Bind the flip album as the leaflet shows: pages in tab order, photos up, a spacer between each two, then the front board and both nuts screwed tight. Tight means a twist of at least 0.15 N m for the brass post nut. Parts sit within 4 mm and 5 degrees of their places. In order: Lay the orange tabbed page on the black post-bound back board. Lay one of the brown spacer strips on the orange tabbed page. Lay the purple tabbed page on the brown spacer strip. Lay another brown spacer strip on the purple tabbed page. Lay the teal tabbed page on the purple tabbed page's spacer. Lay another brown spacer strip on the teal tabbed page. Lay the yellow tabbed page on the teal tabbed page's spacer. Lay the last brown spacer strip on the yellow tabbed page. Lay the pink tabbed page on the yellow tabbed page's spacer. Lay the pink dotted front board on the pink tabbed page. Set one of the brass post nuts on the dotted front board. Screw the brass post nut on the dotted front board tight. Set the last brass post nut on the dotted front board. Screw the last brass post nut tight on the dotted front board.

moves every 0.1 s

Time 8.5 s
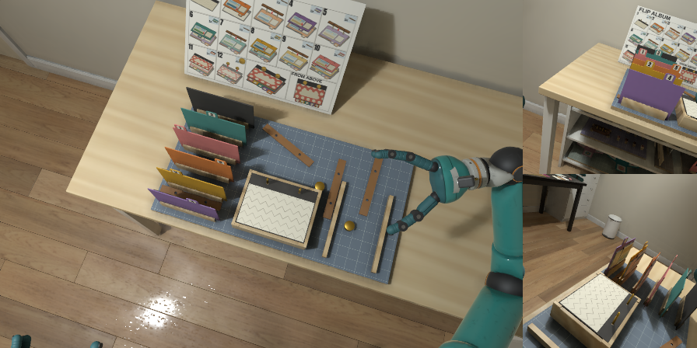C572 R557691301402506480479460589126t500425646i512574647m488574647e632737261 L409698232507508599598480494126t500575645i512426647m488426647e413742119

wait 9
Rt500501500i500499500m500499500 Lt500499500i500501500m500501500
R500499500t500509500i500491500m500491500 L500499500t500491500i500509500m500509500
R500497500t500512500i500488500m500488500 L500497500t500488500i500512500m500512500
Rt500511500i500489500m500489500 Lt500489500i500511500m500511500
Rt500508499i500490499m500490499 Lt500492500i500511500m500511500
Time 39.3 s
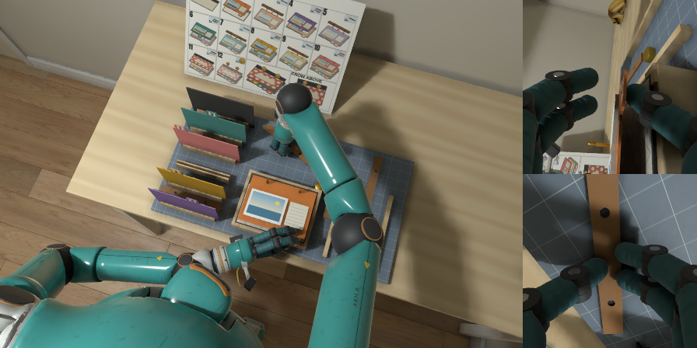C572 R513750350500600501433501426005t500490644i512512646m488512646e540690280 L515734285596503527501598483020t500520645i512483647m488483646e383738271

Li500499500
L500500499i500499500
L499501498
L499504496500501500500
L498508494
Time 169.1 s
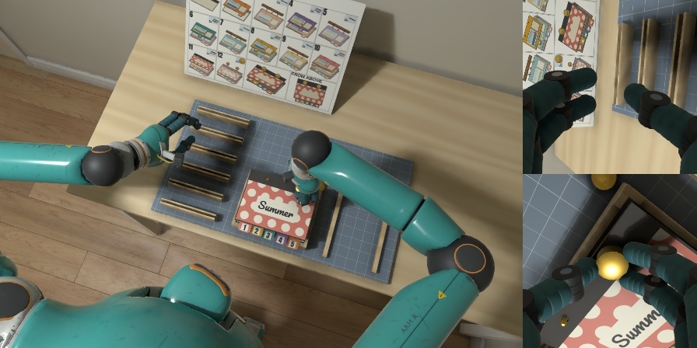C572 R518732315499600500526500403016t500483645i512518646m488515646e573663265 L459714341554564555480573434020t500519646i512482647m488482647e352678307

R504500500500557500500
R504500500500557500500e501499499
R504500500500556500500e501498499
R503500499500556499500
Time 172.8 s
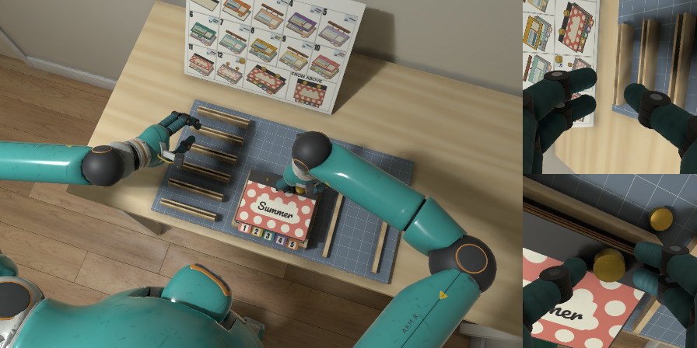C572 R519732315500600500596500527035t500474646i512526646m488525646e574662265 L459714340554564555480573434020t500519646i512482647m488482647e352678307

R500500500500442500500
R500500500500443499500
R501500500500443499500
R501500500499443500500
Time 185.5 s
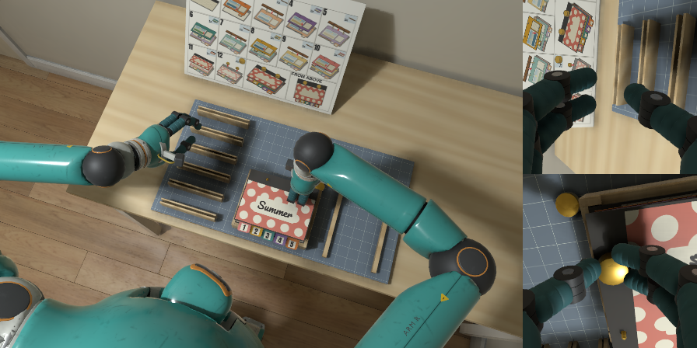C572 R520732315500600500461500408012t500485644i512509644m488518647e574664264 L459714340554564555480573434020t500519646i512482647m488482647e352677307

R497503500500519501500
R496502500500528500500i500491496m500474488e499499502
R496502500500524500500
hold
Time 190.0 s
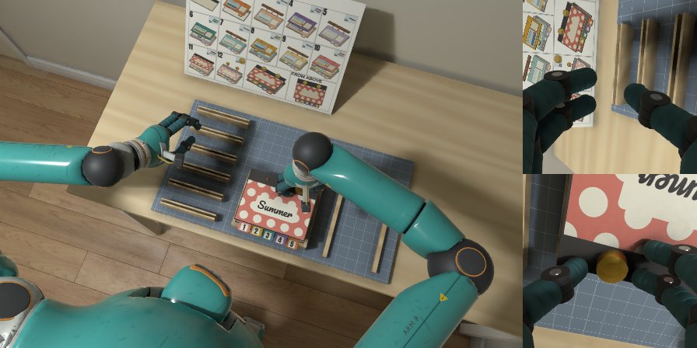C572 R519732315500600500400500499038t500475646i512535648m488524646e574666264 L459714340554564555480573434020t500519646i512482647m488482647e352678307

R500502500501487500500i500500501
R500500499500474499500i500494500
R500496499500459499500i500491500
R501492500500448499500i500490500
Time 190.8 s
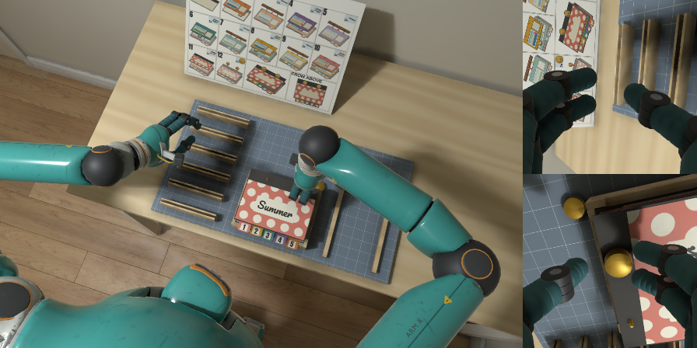C572 R522728316499600500466500406033t500475646i512525647m488524646e575663263 L459714340554564555480573434020t500519646i512482647m488482647e352677307

R519503509500443500500
R518507509500443499500
R515511507500443499500
R512516505500446500500
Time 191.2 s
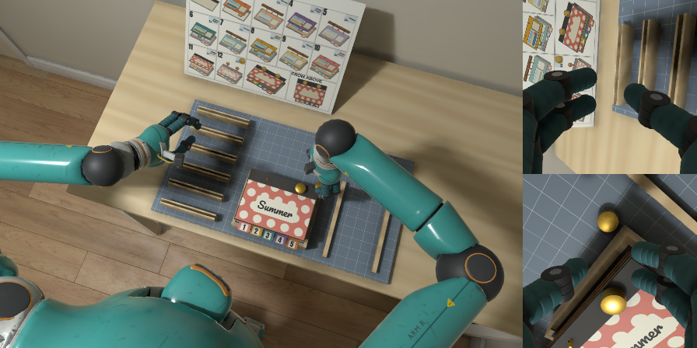C572 R529730320500600500548500412032t500475646i512524647m488524646e576664262 L459714340554564555480573434020t500519646i512482647m488482647e352678307

R509520504500456500500e500506500
R505523503500468500500
R502523501500483500500
R501521500
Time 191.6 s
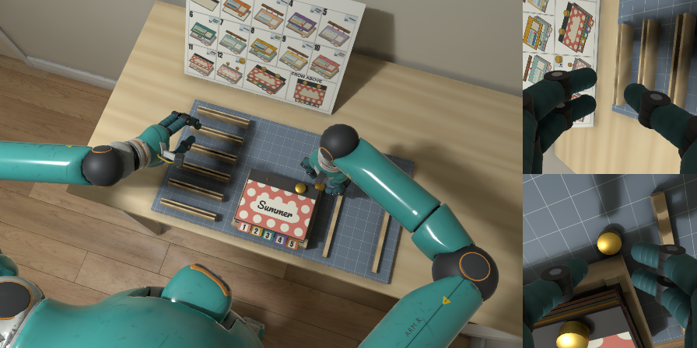C572 R532740321500600499583500445032t500475646i512524647m488524646e576668262 L459714341554564555480573434020t500519646i512482647m488482647e352678307

R500515500
R499509500
hold
R500502499
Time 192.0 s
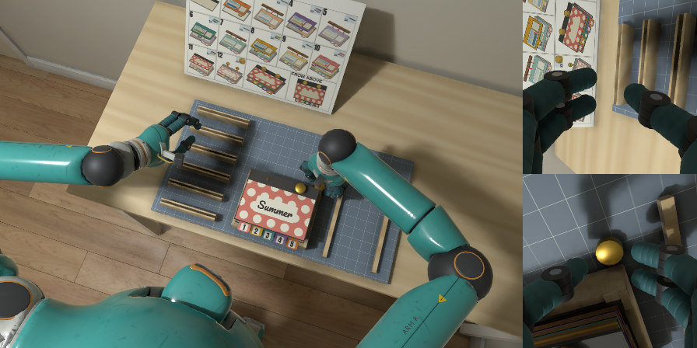C572 R532744321500600500583500445032t500475646i512524647m488524646e575670262 L459714340554564555480573434020t500519646i512482647m488482647e352678307

hold
hold
hold
R500502501
R500503501
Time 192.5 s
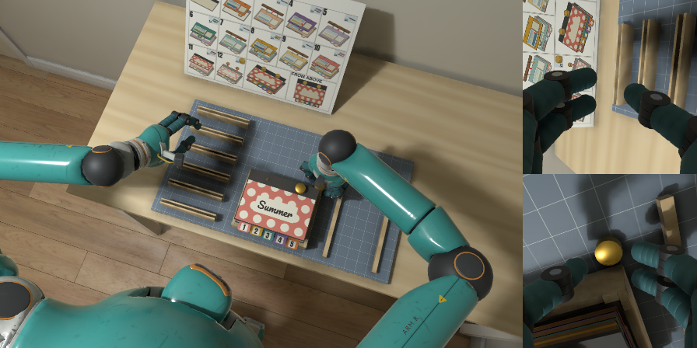C572 R532745321500600500583500445032t500475646i512524647m488524646e576670262 L459714340554564555480573434020t500519646i512482647m488482647e352678307

R500505500
R500506500
R500506500
R500505500
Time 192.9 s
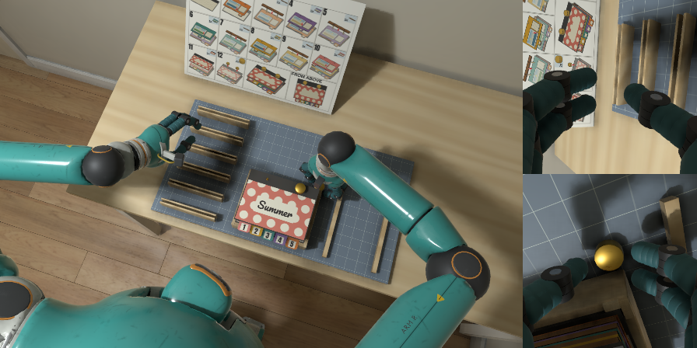C572 R532747321500600500583500445032t500475646i512524647m488524646e575671262 L459714340554564555480573434020t500519646i512482647m488482647e352678307

R500506500
R500506500
R500506500
R500505500501500501500
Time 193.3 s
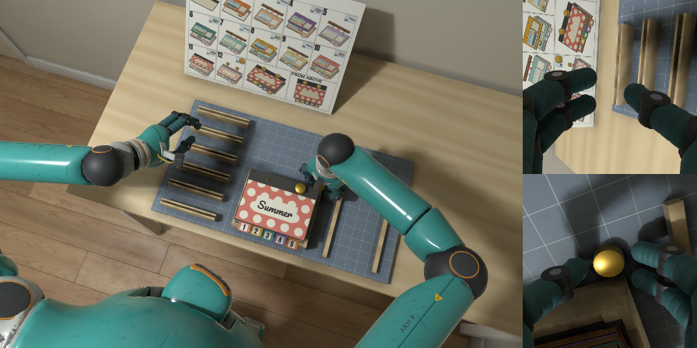C572 R532749321500600500583500445032t500475646i512524647m488524646e575673263 L459714340554564555480573434020t500519646i512482647m488482647e352678307

R500504500
R500503500500500500500
R500503500
R500503500
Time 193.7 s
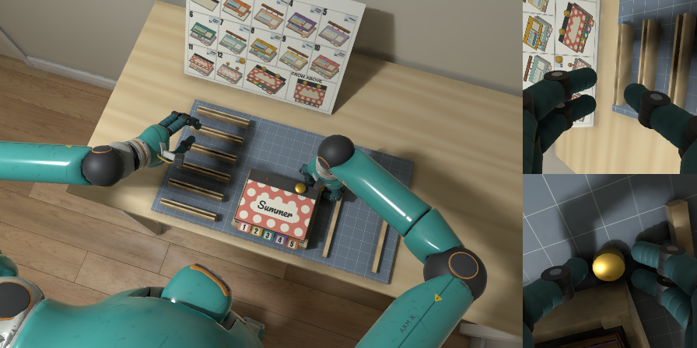C572 R532750321499600500583501445032t500475646i512524646m488524646e575673262 L459714340554564555480573434020t500519646i512482647m488482647e352678307

R500500500
hold
hold
L500499500
hold
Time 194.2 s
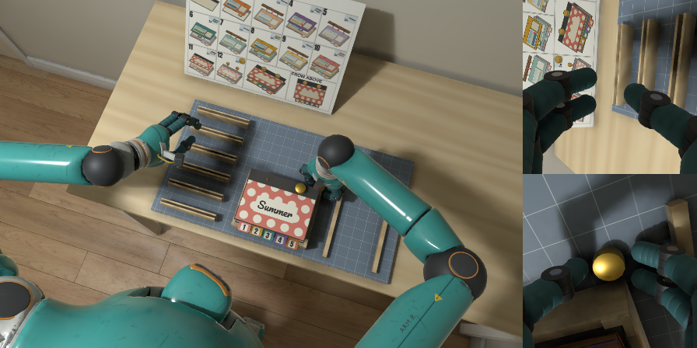C572 R532750321499600500583501445032t500475646i512524646m488524646e575673262 L459714340554564555480573434020t500519646i512482647m488482647e352678307

hold
R500500500500496500500
R499500500500491500500
R499499501500486500500
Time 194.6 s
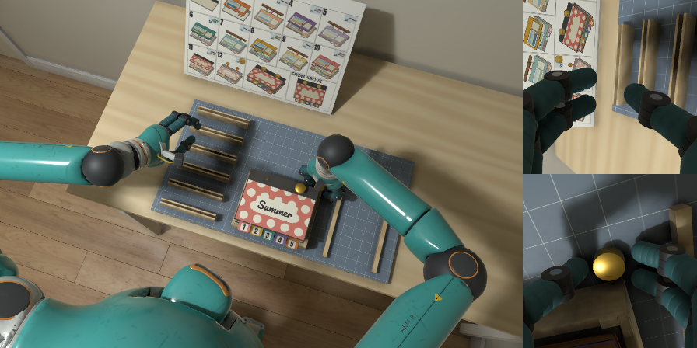C572 R532750321499600500588501452032t500475646i512524647m488524646e575673262 L459714340554564555480573434020t500519646i512482647m488482647e352678307

R500499501500483500500
R500500500500484500500
R500501500500486500500
R500501500500491500500
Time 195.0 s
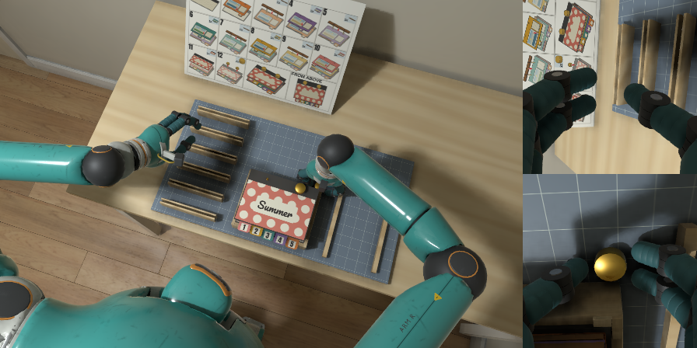C572 R532750322499600500596501472032t500475646i512524647m488524646e575673263 L459714340554564555480573434020t500519646i512482647m488482647e352678307

R500501500
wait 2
Rt500504500i500496500m500496500
Rt500505500i500495500
Rt500505500m500496500
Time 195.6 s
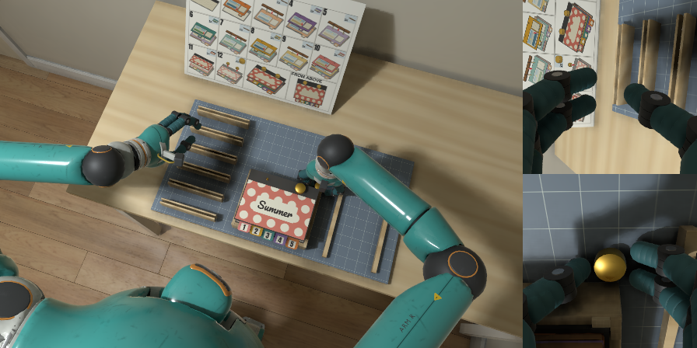C572 R532750322499600500597501474029t500477646i512523647m488522646e575673263 L459714340554564555480573434020t500519646i512482647m488482647e352678307

Rt500505500i500495500m500496500
Rt500505500i500495500m500496500
Rt500505500i500495500m500496500
Rt500503500i500495500m500496500
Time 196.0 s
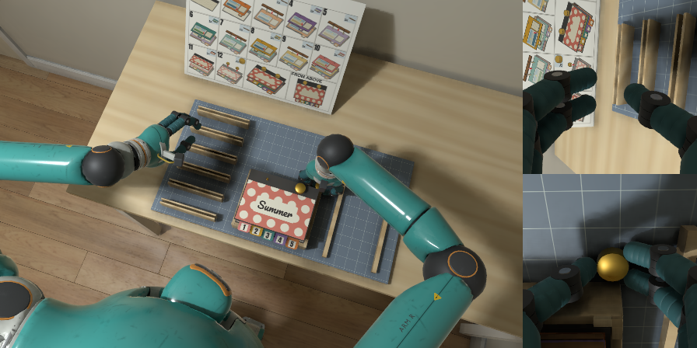C572 R532750322499600500597501474019t500482646i512518647m488518647e575673263 L459714340554564555480573434020t500519646i512482647m488482647e352678307

Rt500502499i500499499m500499500
Rt500506498i500497499m500497499
Rt500509496i500495498m500495498
Rt500510496i500494498m500494498
R500499500i500493498m500494498
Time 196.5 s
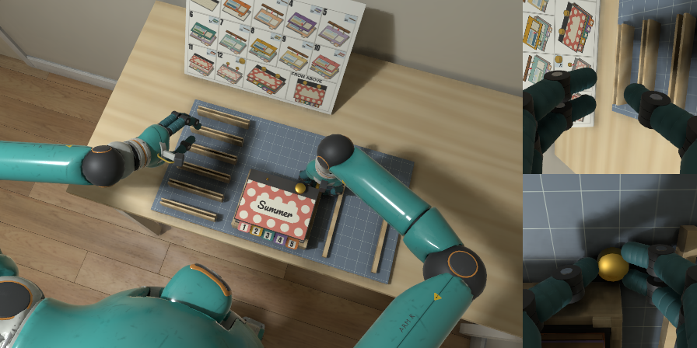C572 R532750322499600500597501474016t500483645i512517647m488517646e575673263 L459714340554564555480573434020t500519646i512482647m488482647e352678307

R500497500t500509497
R500491501
R500483502
R500473503
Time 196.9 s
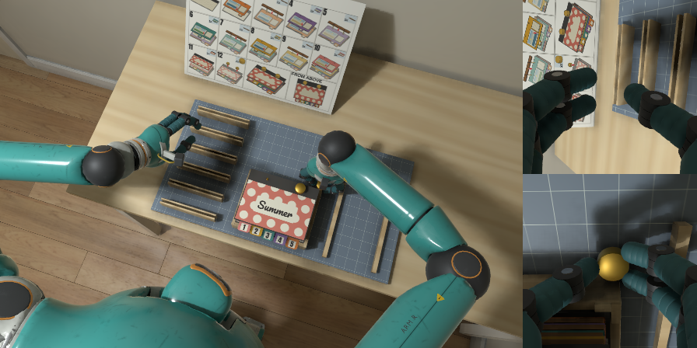C572 R532747322499600500597501474016t500483645i512517647m488517646e575671263 L459714340554564555480573434020t500519646i512482647m488482647e352678307

R500465503500498500500
R498462503500489500500
R494463502500476499500
R486472499500461499500
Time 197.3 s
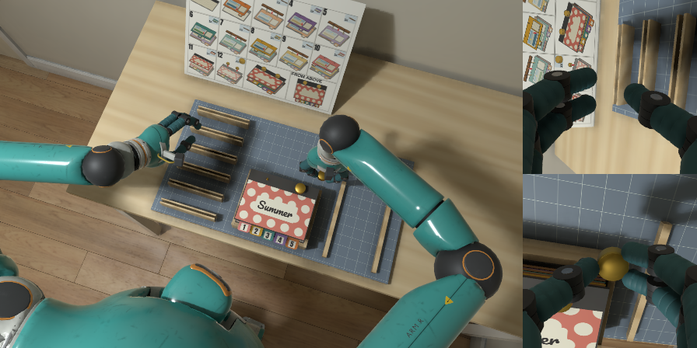C572 R531731323500600501600500492016t500483645i512517647m488517646e576663263 L459714340554564555480573434020t500519646i512482647m488482647e352678307

R477483497499450500500
R469494495499445500500
R464499494500444500500
R462502492500444500500
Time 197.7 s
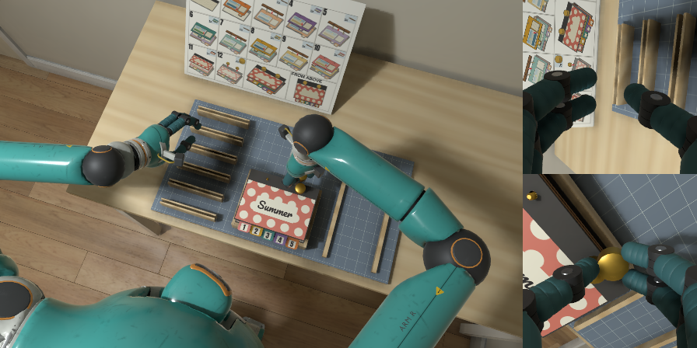C572 R517727320500600500569500572016t500483645i512517647m488517646e571662267 L459714341554564555480573434020t500519646i512482647m488482647e352678307

R461503492499444500500
R461503492499444500500
R462503493500444500500e480499516
R466503494500444500500
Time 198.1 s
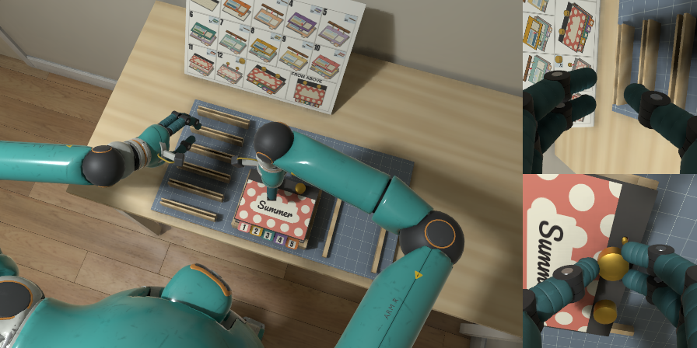C572 R500728317500600500492500600016t500483645i512517647m488517646e563662274 L459714340554564555480573434020t500519646i512482647m488482647e352678307

R470503494500446500500
R479501496500456501500
R487501497499468501500
R494500499499483500500
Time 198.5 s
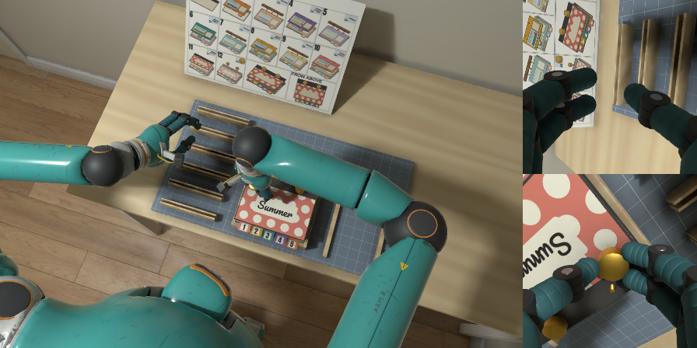C572 R492729315500600499438500579016t500483645i512517647m488517646e557663278 L459714340554564555480573434020t500519646i512482647m488482647e352678307

R499500499500494500500
R501500500
hold
hold
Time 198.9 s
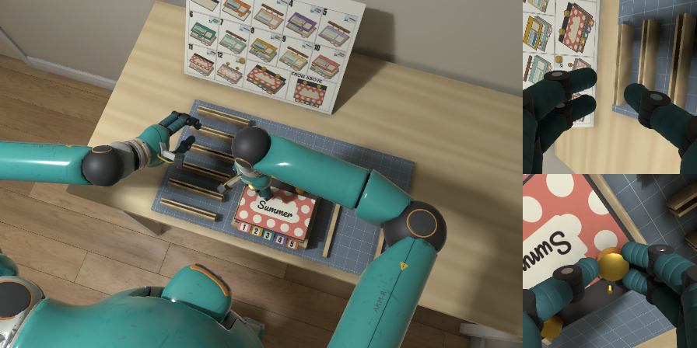C572 R492729315500600500436500577016t500483645i512517647m488517646e557663278 L459714340554564555480573434020t500519646i512482647m488482647e352678307

R502500501
R505501503
R510501506
R513501508
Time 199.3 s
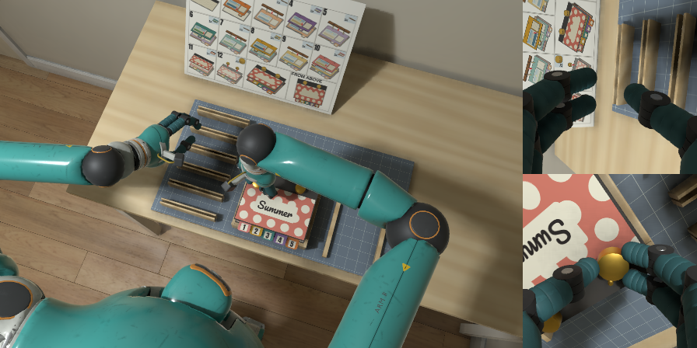C572 R495729317500600500437500577016t500483645i512517647m488517646e558663278 L459714340554564555480573434020t500519646i512482647m488482647e352678307

R514502509
R513502508
R510503506
R505503503
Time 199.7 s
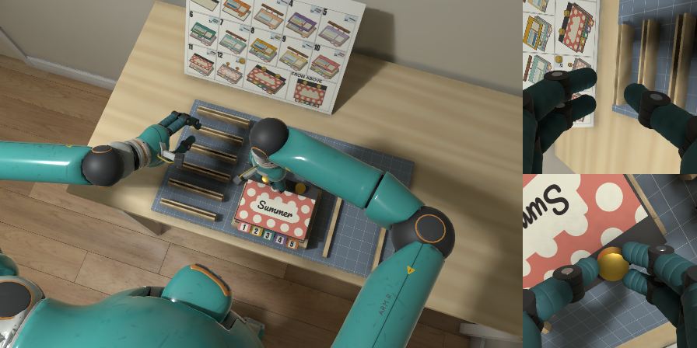C572 R500730320499600500437500577016t500483645i512517647m488517646e560663276 L459714340554564555480573434020t500519646i512482647m488482647e352678307

R502504501500500499500
R500504500
R500504500
R500503500t500508497i500492497m500493497
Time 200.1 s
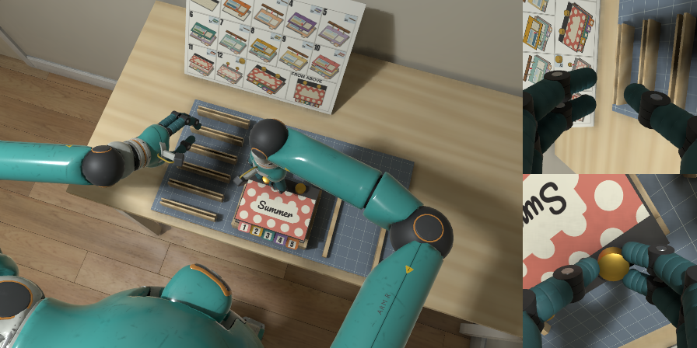C572 R500732320500600500437500577016t500484645i512517647m488517646e560664277 L459714340554564555480573434020t500519646i512482647m488482647e352678307

hold
hold
R500502500500514500500
R499501500500529500500
R499501500501543500500
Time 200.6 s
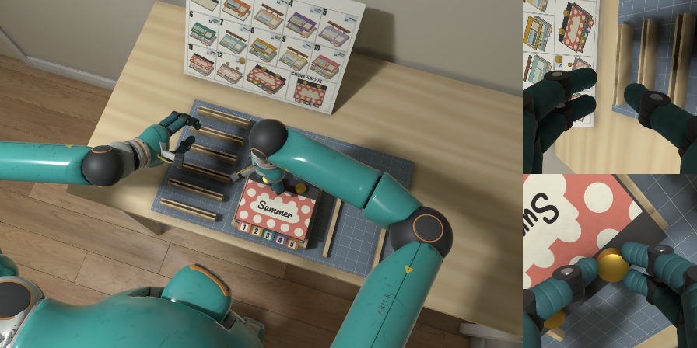C572 R500732320500600500448500585016t500483645i512516646m488517646e560664277 L459714340554564555480573434020t500519646i512482647m488482647e352678307

R499502501501552500500
R499502501500556501500
R499501501500558501500
R500501501500558500500i500495498
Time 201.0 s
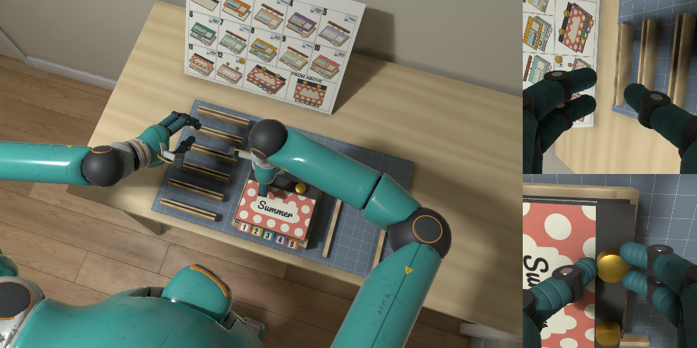C572 R499732320500600500531500595016t500483645i512515646m488516646e560666277 L459714340554564555480573434020t500519646i512482647m488482647e352678307

R500501501500557500500
R500501501501558500500
R500502501501558500500
R500502502500558500500e499500500
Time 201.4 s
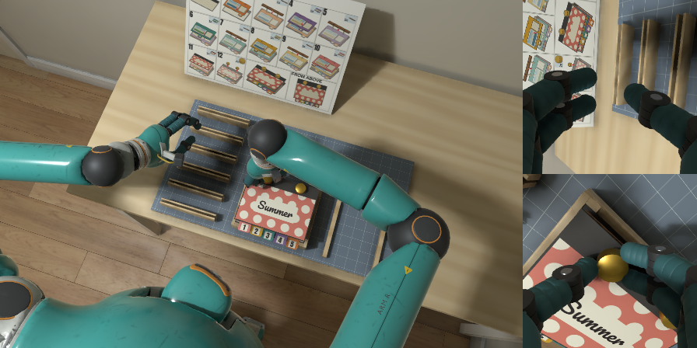C572 R499732321500600500592500540016t500483645i512516646m488516646e560667277 L459714340554564555480573434020t500519646i512482647m488482647e352678307

R501501502500558500500
R501501501501557500500
R501502501501557500500
R501501501500557500500
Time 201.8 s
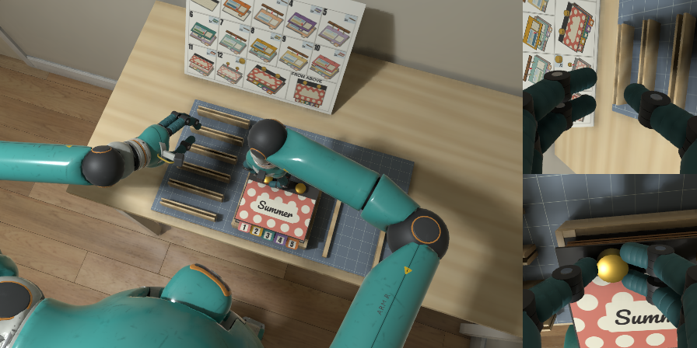C572 R499732321500600501590500457016t500483645i512516646m488516646e560667276 L459714340554564555480573434020t500519646i512482647m488482647e352678307

R501501501500557500500
R502502500500557500500
R502502500500557500500
R502501500500557500500
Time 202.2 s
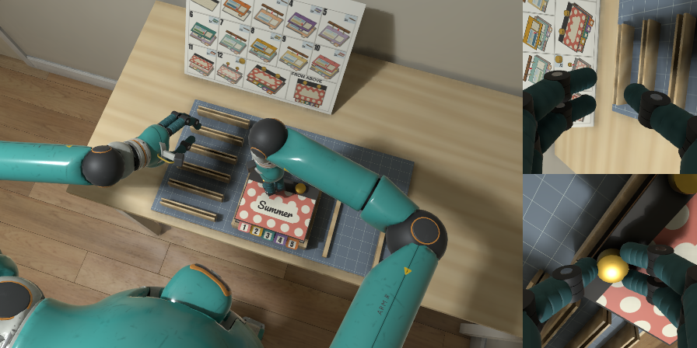C572 R500732321500600500538500408016t500483645i512516646m488516646e560669276 L459714340554564555480573434020t500519646i512482647m488482647e352678307

R501501500500558500500
R501502499500558500500
R501502499500557500500
R501502499500557500500
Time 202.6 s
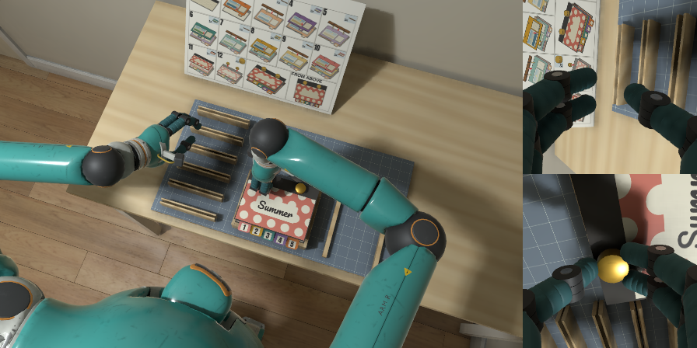C572 R500732321500600500446500416016t500483645i512516646m488517646e560671276 L459714340554564555480573434020t500519646i512482647m488482647e352678307

R501501499500557500500
R500501499500557500500
R500502499500557500500e500502499
R500502499500557500500
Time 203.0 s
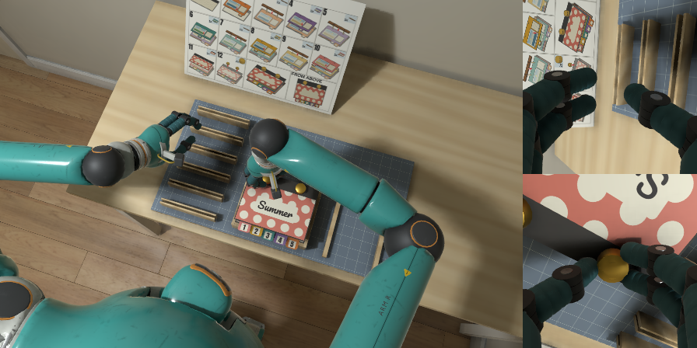C572 R500732321500600500401500484016t500483645i512516646m488517646e560672276 L459714340554564555480573434020t500519646i512482647m488482647e352678307

R500501499500553500500
R500502499500534500500
hold
R500501500500502500500
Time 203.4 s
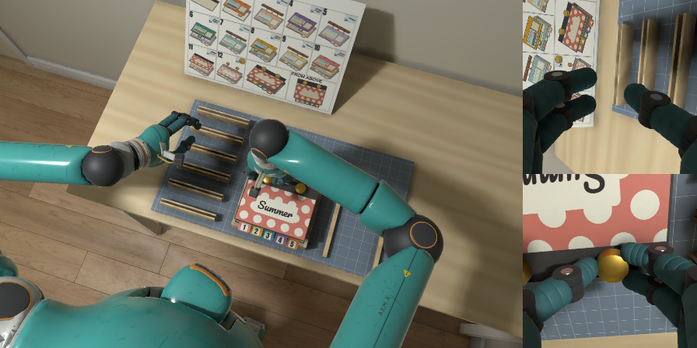C572 R500732321500600500406500535016t500483645i512516646m488517646e560673275 L459714340554564555480573434020t500519646i512482647m488482647e352678307

hold
R500502500t500507498i500496499m500495499
R500502500500497500500t500502500i500499500m500498500
R500502501500493500500t500499500i500501500m500501500
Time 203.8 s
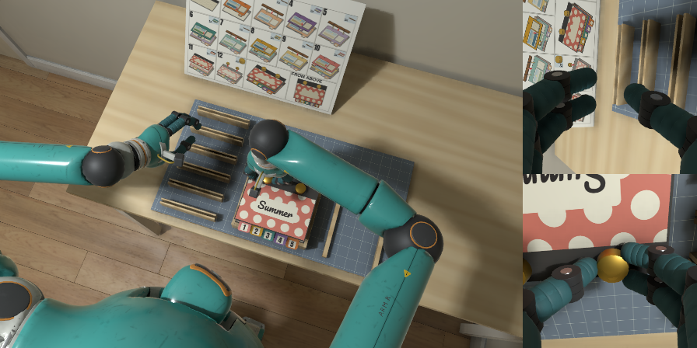C572 R500732321500600500406500534017t500483646i512516646m488517646e560673275 L459714340554564555480573434020t500519646i512482647m488482647e352677307

R500502501499480500500t500498500i500502500m500502500
R500501501499466500500t500497500i500503500m500504500
R500500501500453500500t500496500i500504500m500505500
R500500501500446500500t500492500i500507500m500506500
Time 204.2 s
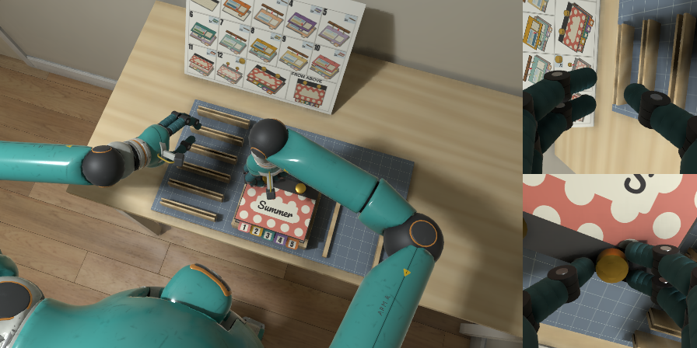C572 R500732321501600500402500478025t500479646i512520646m488521646e559672276 L459714340554564555480573434020t500519646i512482647m488482647e352678307

R500500501500443500500t500491499
R500500501500443500500t500495500
R499500500499442500500t500499500
R499500500499442500500m500501501
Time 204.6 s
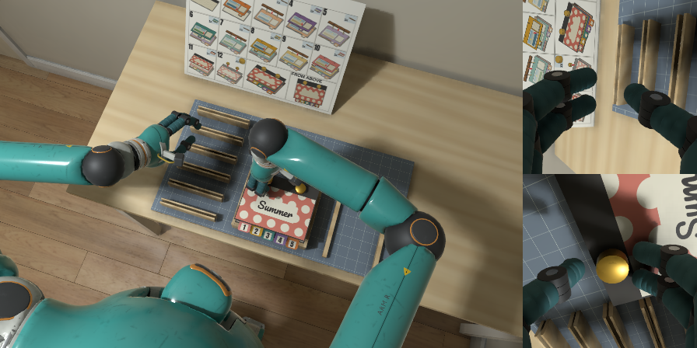C572 R500732321500600500453500412035t500473645i512525646m488525646e559670276 L459714340554564555480573434020t500519646i512482647m488482647e352677307

R499500500500443500500
R500500500500443500500
R500501500500442500500
R500501500500442500500m500501500
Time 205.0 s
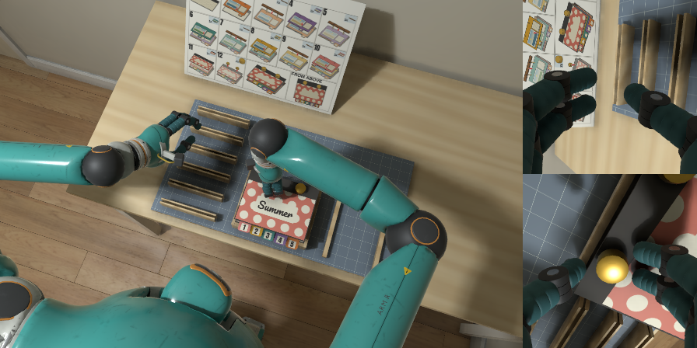C572 R500732321500600500536500407034t500473645i512525646m488524647e559669276 L459714340554564555480573434020t500519646i512482647m488482647e352677307

R500501499500443500500
R500501499500443500500
R500500500500443499500
R500500500500442499500m500503500
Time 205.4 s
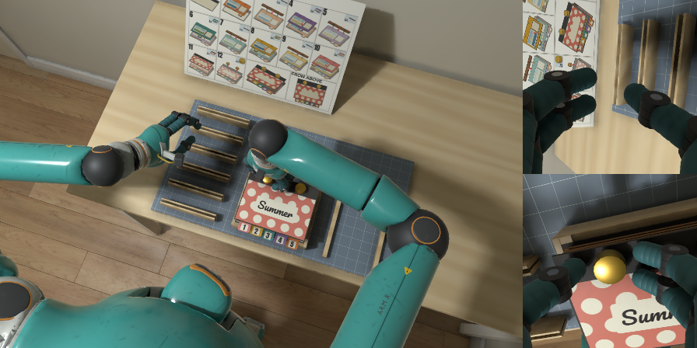C572 R500732321500600501594500465035t500473645i512525646m488525646e560668276 L459714340554564555480573434020t500519646i512482647m488482647e352677307

R499500500499442500500
R500500499499443500500m500501500
R500500499500443500500m500499500
R500500500500442500500
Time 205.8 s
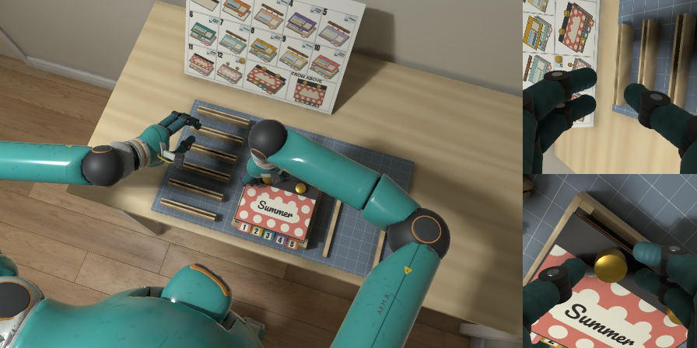C572 R499732321500600500588500548035t500473645i512525646m488526646e560666276 L459714340554564555480573434020t500519646i512482647m488482647e352677307

R500500500500442500500
R500500500500443500500
R501500500500443500500
R501500500499443500500
